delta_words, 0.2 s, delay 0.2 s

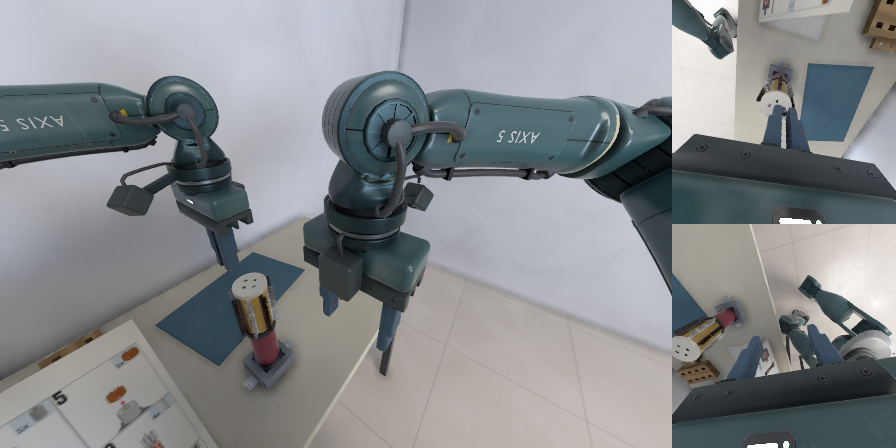R 23 226 174, -1 100 0, 80 0 -60, 64. L -170 220 280, -1 100 0, -81 -1 58, 8. Base. Head -9 29. Camera 529, 0 49 87, 100 0 0

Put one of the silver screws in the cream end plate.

R right 0 L right 15 down 25 near 2 tipaway 0 close 7 B500500500
